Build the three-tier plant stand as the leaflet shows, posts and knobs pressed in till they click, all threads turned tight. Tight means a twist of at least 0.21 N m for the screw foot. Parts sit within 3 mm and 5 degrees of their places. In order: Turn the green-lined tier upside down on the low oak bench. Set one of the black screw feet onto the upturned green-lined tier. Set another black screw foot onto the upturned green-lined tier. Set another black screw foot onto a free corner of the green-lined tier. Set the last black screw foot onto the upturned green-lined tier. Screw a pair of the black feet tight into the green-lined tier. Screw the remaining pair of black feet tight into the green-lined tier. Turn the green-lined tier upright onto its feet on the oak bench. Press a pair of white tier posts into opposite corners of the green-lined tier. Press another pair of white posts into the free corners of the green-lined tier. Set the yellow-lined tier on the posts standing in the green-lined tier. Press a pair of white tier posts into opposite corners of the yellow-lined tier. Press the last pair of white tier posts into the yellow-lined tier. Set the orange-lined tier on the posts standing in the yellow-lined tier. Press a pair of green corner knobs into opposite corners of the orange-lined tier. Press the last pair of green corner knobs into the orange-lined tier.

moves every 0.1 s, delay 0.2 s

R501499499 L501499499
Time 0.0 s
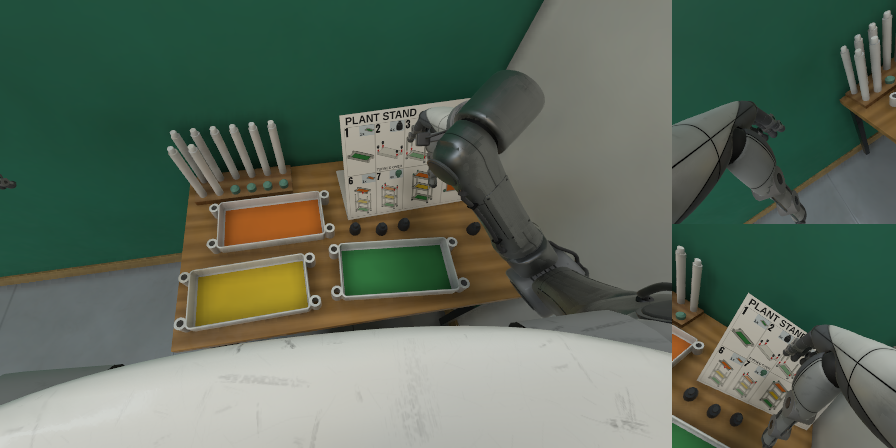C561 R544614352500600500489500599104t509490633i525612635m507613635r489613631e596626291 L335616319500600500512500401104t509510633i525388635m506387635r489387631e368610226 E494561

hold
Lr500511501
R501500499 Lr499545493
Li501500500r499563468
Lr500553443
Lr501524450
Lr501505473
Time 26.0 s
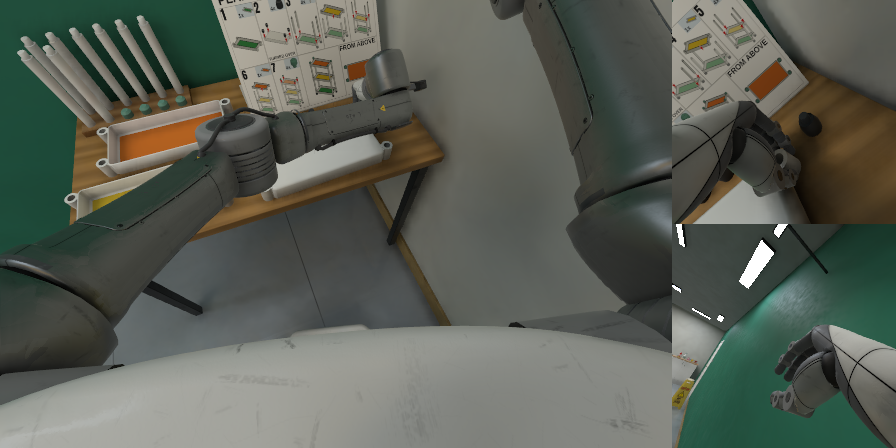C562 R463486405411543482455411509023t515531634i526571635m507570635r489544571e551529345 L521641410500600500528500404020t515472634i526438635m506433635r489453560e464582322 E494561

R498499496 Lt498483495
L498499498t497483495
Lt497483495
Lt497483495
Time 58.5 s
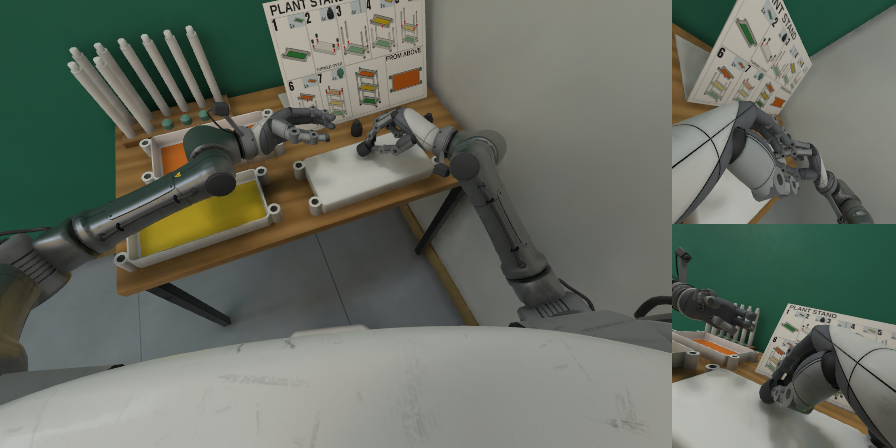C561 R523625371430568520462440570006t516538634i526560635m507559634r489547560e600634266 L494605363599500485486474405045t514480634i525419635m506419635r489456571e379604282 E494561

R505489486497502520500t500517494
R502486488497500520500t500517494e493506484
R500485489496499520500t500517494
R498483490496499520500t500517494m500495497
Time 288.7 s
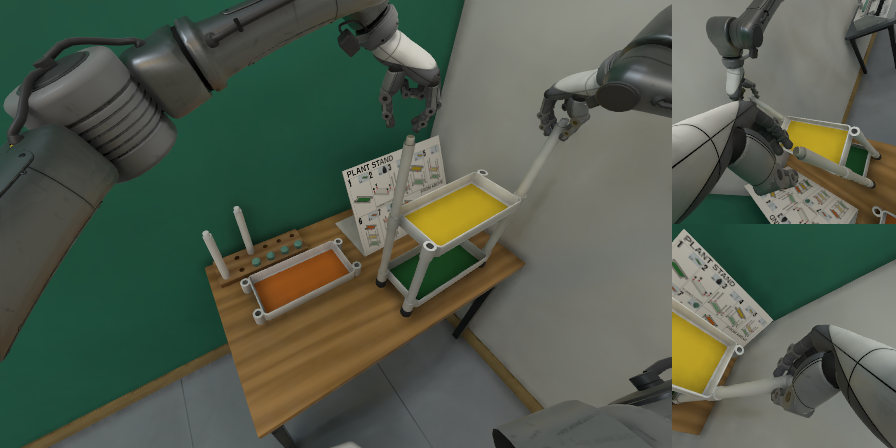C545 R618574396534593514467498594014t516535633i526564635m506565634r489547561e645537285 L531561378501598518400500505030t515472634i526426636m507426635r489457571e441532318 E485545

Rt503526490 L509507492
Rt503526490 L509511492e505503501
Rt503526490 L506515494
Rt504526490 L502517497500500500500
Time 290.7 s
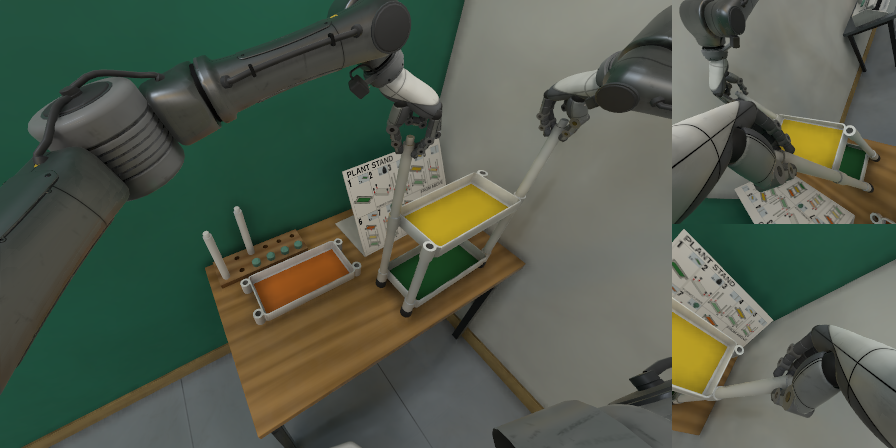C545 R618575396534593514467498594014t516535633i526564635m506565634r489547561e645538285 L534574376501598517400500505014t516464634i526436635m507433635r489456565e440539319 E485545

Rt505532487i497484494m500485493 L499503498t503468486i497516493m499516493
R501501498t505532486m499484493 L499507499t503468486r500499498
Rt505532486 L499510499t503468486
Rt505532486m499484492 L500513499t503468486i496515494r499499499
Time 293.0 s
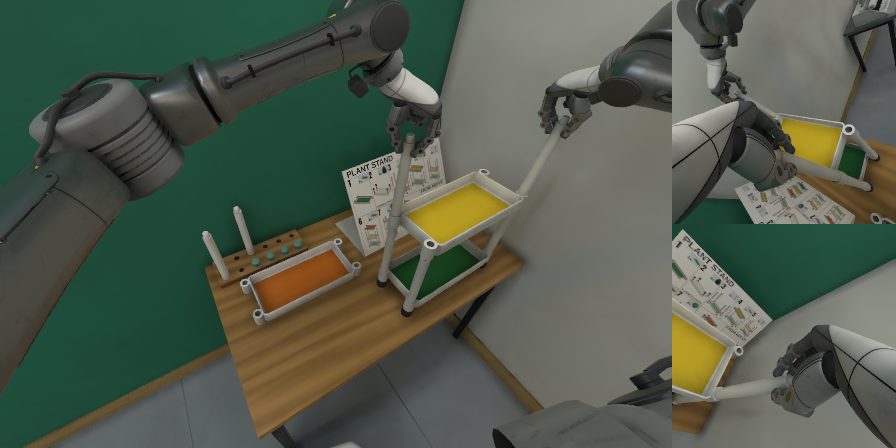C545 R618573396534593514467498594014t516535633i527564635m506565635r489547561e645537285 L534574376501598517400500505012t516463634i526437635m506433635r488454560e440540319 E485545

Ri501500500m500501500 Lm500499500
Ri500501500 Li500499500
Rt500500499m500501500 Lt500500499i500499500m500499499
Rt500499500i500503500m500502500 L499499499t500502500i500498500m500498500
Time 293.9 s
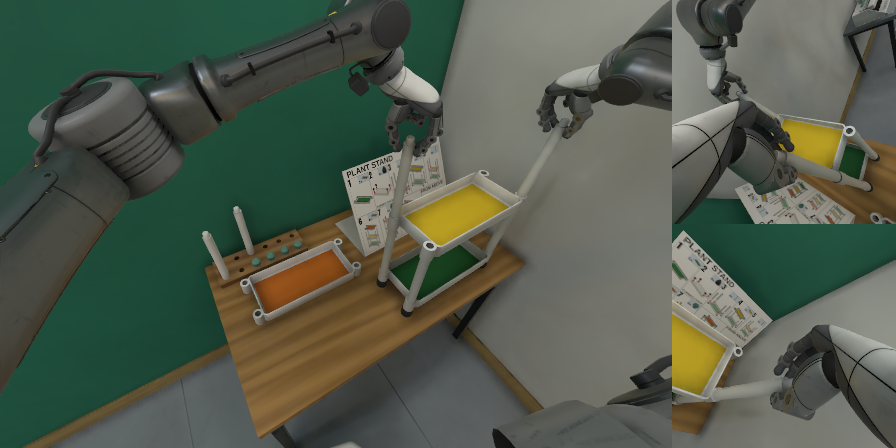C545 R618570396534593514466498594025t515529634i527569635m506571635r489547561e644534285 L534570376501598518400500505024t515469634i527431635m506427635r488454560e440536318 E485545

R500480497i499501500m501501500r500499506 L499481499r500500507
R500488498i499501500r500499506 L499489499r501501506
Ri499501500r500499506 Li500499500r501501505
Rr500498505 L499499498
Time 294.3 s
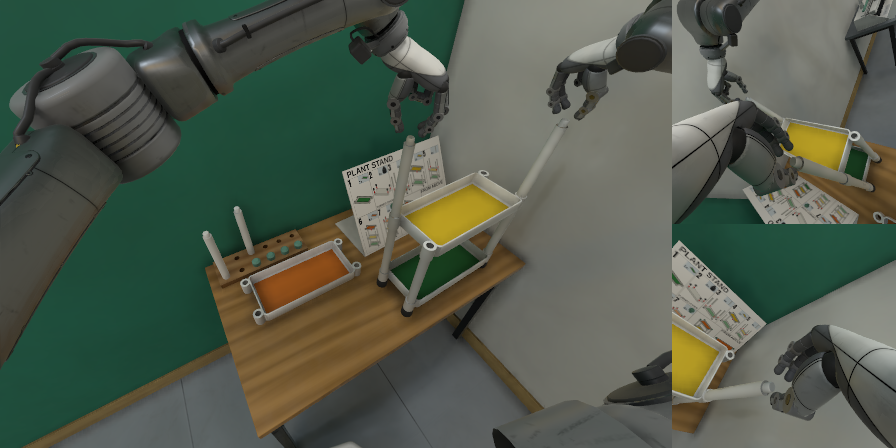C545 R618561397534593514466498594025t515530634i526571635m506571635r489545565e643531286 L534561376501598518400500505025t515470634i526429635m507428635r488455567e442532318 E485545

Lr500501502
L499499497
L496498492500497500500
L493496486499494500500
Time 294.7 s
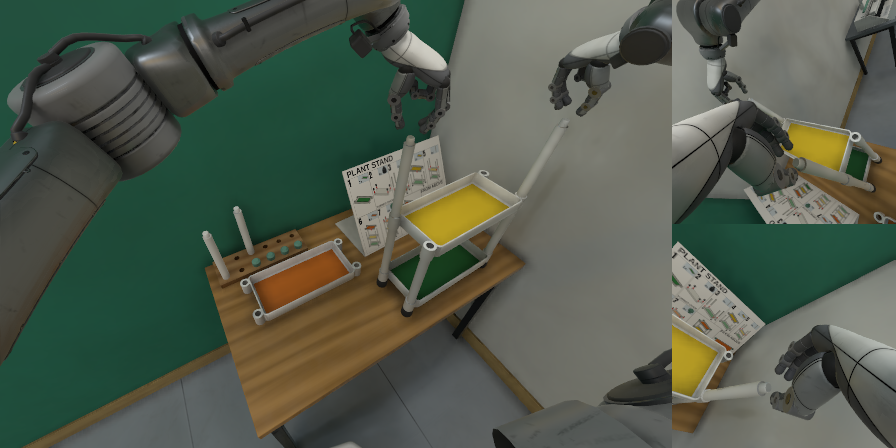C545 R618561397534593514466499594025t515530634i526571635m507571635r489543571e643531286 L534561376501598518400500505025t515470634i526428635m507429635r489456571e442532318 E485545

L491495483499492499500
L492496484499493499500
L494498489
L498499495500499500500
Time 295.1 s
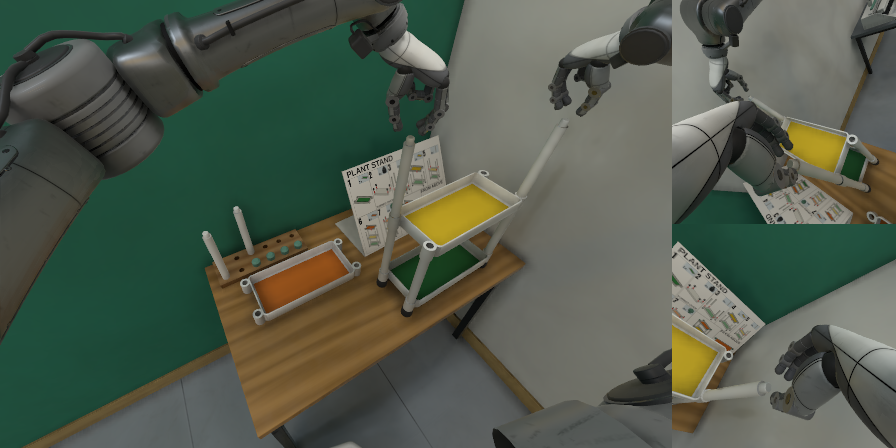C545 R618561397534593514466498594025t515530634i526571635m507571635r489543571e643531286 L532560371500599517400501496025t515470634i526428635m507429635r489457571e434531318 E485545

hold
hold
hold
B500507505
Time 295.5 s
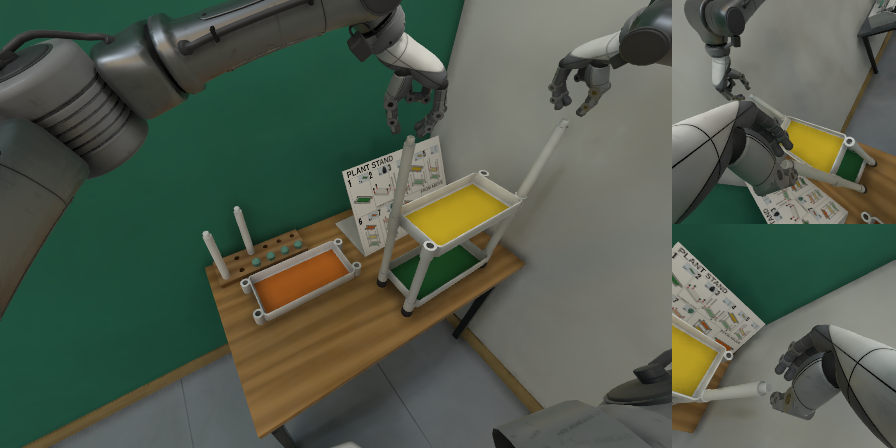C545 R618561397534593514466498594025t515530634i526571635m507571635r489543571e643531286 L531560370500599516400501494025t515470634i526428635m507429635r489457571e434531317 E485545

B500519515
R497498496500500500500 B500535526
B499548535
B499558542
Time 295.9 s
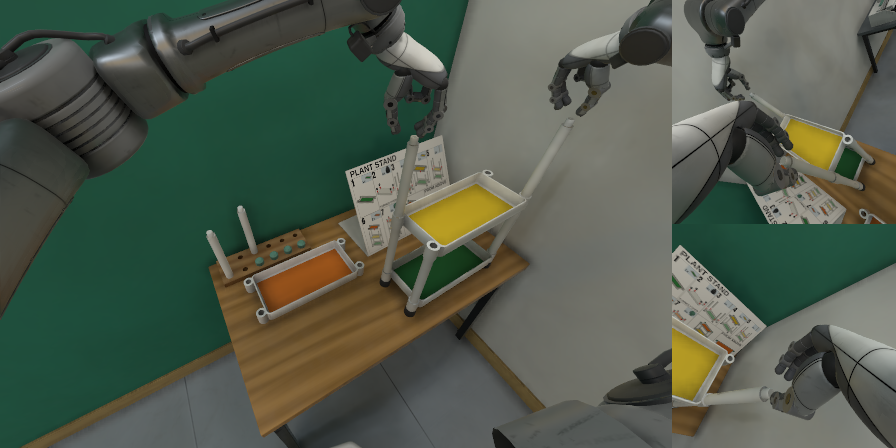C545 R617562397533593514466498594025t515530634i526571635m507571635r489543571e637531287 L530560370499599516400500495025t515470634i526428635m507429635r489457571e427531316 E485545

B498563547
B498563548
B498560545
B499553540
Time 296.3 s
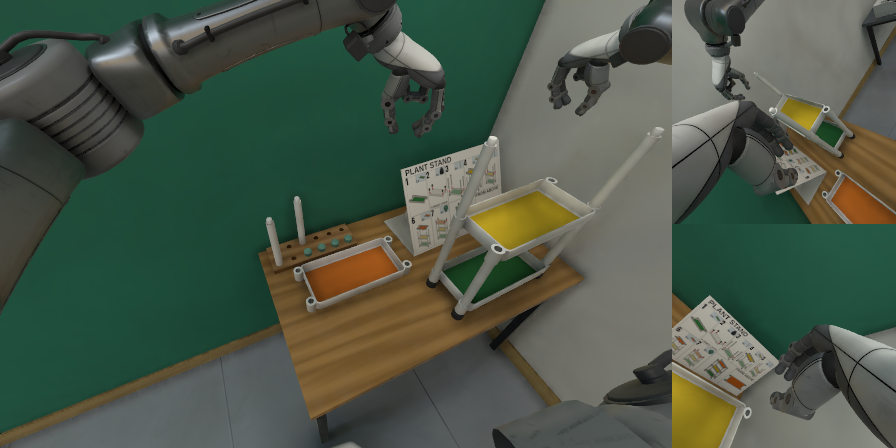C545 R617560396534593514466499594025t515530634i526571635m507571635r489543571e640530287 L531559370500599516400501495025t515470634i526428635m507429635r489457571e429531315 E485545

B499542532
B500528523
B500514511
hold
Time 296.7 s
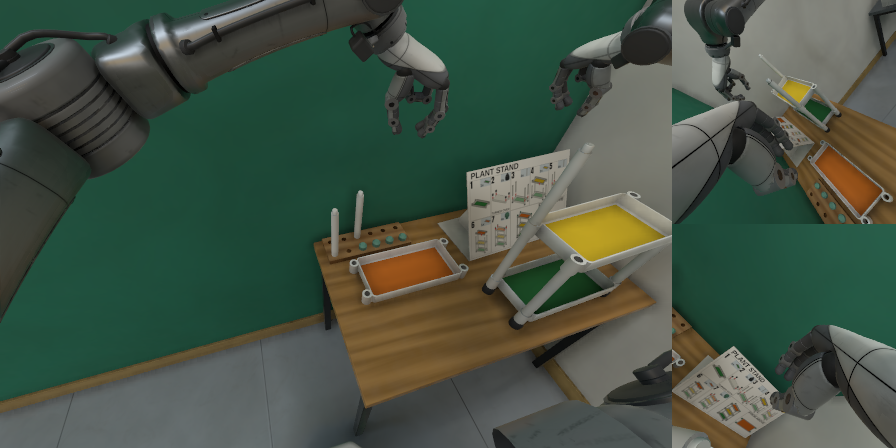C545 R619560397534593514466499594025t515530634i526571635m507571635r489543571e644531287 L532559370500599516400501495025t515470634i526428635m507429635r489457571e434531317 E485545

hold
hold
hold
hold
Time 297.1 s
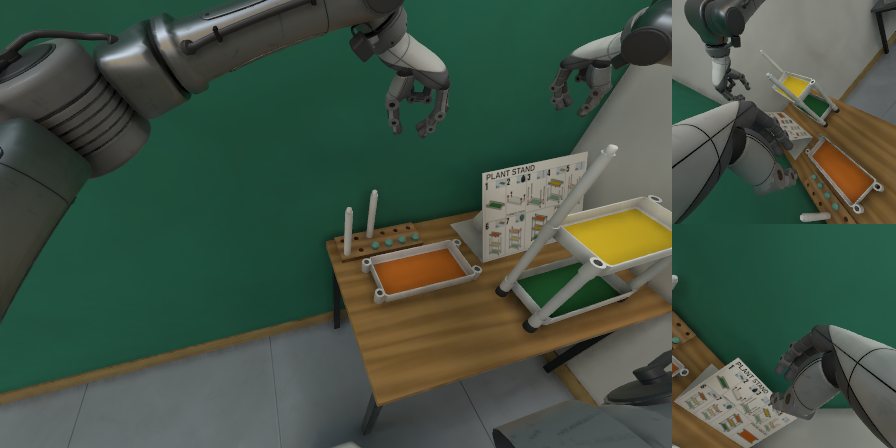C545 R618561397534593513466498594025t515530634i526571635m507571635r489543571e643531286 L532560370500599516400500495025t515470634i526428635m507429635r489457571e434531317 E485545

hold
hold
hold
hold
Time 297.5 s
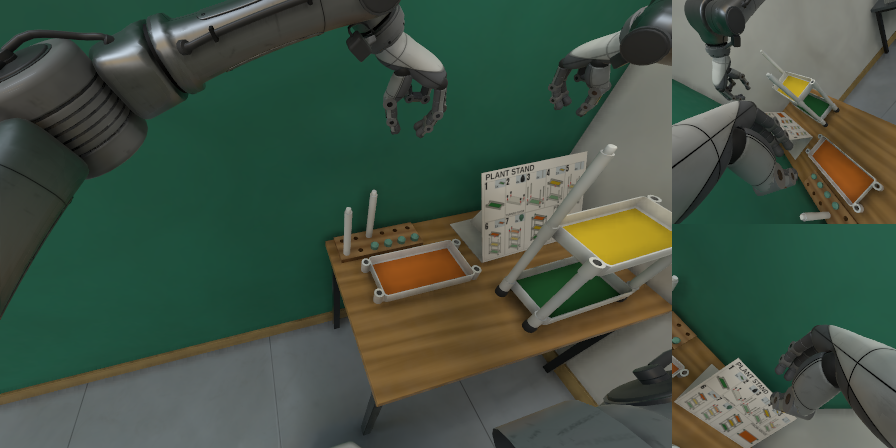C545 R618560397534593514466499594025t515530634i526571635m507571635r489543571e644531286 L531559370500599516400501495025t515470634i526428635m507429635r489457571e434531318 E485545

hold
R491504499500496499500 L495504500501497500500
R483512502500492499500 L492510503501493500500
R473521507500488499500 L490517506501488500500
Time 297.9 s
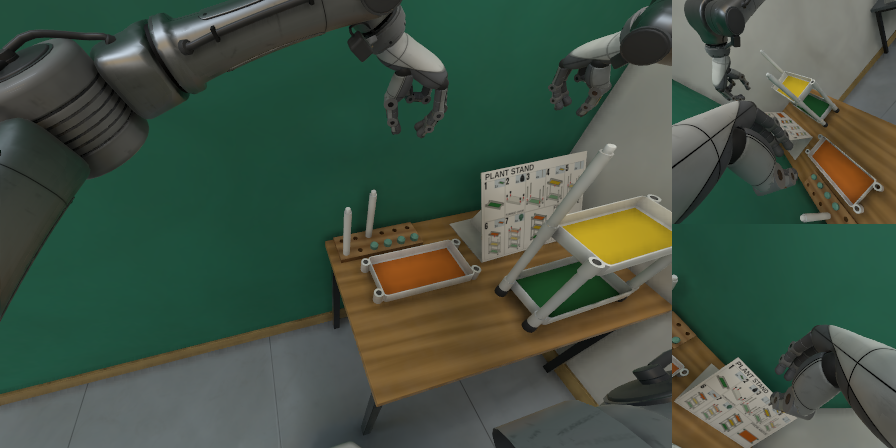C545 R618561397534593514466499594025t515530634i526571635m507571635r489543571e643531286 L531560370500599516400501494025t515470634i526428635m507429635r489457571e433531317 E485545

R467526510499485499500 L488521507501485501500
R461530511499482499500 L486525509502483501500
R459531512500481499500 L484526510502482501500
R458532512500480498500 L484527510502481501500
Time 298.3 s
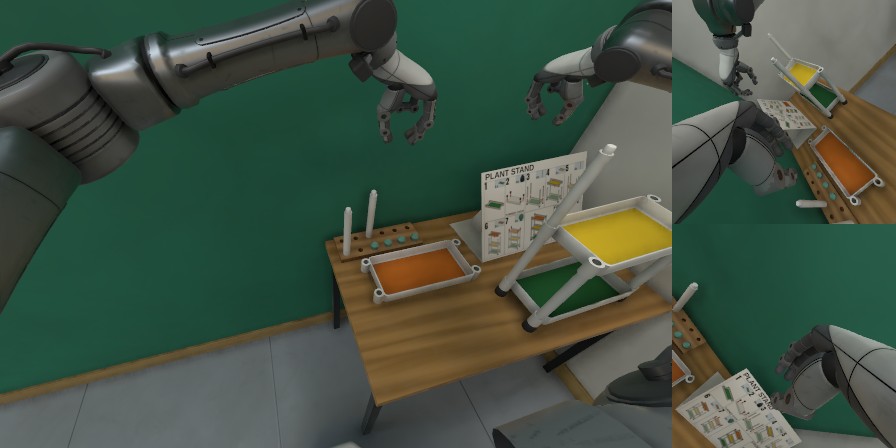C545 R606570400532593519449500586025t515530634i526571635m507571635r489543571e642543294 L527567373496598517403500477025t515470634i526428635m507429635r489457571e428534317 E485545

R457532512500480498500 L484527510502481501500
R457533512499480499500 L484528510503481501500
R457533512499481500500 L484528510503481502500
R457533512499481500500 L484528510502481502500
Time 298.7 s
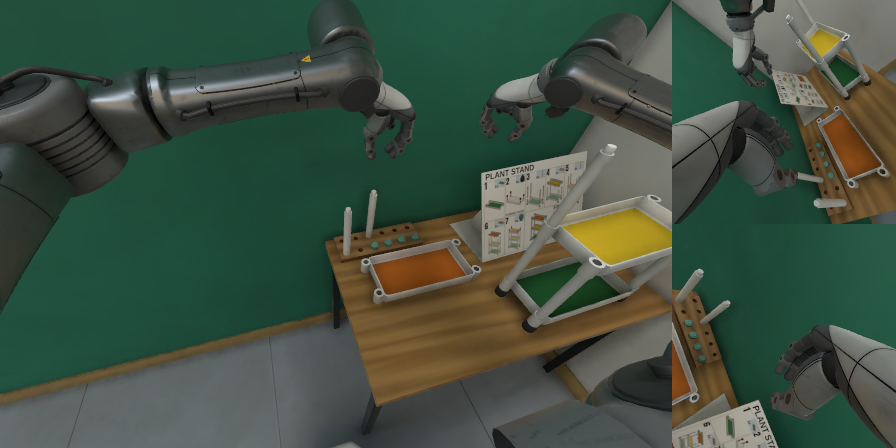C545 R589584406529592527428503569025t515530634i526571635m507571635r489543571e637557304 L520579378490598518412499452025t515470634i526428635m507429635r489457571e424539317 E485545

R457532512500481500500 L485527510502481501500e501514501
R457532512500482501500 L484528510502481501500e502514501
R456531511499482501500 L484527510503481501500
R456532511499482501500 L484528510502481502500
